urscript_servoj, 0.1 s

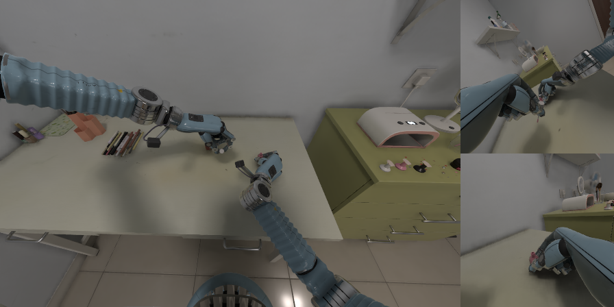R joints 15 12 -31 110 -46 -72 116, 573 -115 23, 66 39 -64, 57 -82 9, 0, tips 18 72 128, 16 107 127, 6 64 81, -10 64 58, -22 63 51. L joints 108 70 -116 108 -5 22 92, 505 45 142, 0 -10 -99, -23 97 -10, 0, tips 18 -77 127, 17 -103 127, 7 -68 81, -9 -64 58, -22 -63 50. Torso joints 305. Camera 154 3 510, 67 2 -74, 3 -100 0
servoj([0.2677, 0.2046, -0.5415, 1.9261, -0.7989, -1.2610, 2.0191]) # right
rq_move(255) # right
set_thumb([0.018, 0.072, 0.128]) # right
set_index([0.016, 0.107, 0.127]) # right
set_middle([0.006, 0.064, 0.081]) # right
set_ring([-0.010, 0.064, 0.058]) # right
set_little([-0.022, 0.063, 0.051]) # right
servoj([1.8889, 1.2296, -2.0312, 1.8822, -0.0790, 0.3851, 1.6050]) # left
rq_move(255) # left
set_thumb([0.018, -0.077, 0.127]) # left
set_index([0.017, -0.103, 0.127]) # left
set_middle([0.007, -0.068, 0.081]) # left
set_ring([-0.009, -0.064, 0.058]) # left
set_little([-0.022, -0.063, 0.050]) # left
set_torso([0.305])

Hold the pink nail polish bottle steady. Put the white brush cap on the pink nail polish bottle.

servoj([0.2679, 0.2053, -0.5413, 1.9245, -0.7974, -1.2594, 2.0199]) # right
rq_move(254) # right
set_thumb([0.017, 0.081, 0.125]) # right
set_index([0.018, 0.095, 0.125]) # right
set_middle([0.007, 0.065, 0.077]) # right
set_little([-0.021, 0.063, 0.050]) # right
servoj([1.8908, 1.0881, -2.0142, 1.7259, 0.0164, 0.4706, 1.7290]) # left
rq_move(254) # left
set_thumb([0.016, -0.087, 0.123]) # left
set_index([0.019, -0.091, 0.124]) # left
set_middle([0.007, -0.067, 0.077]) # left
set_ring([-0.010, -0.064, 0.058]) # left
set_little([-0.021, -0.062, 0.050]) # left
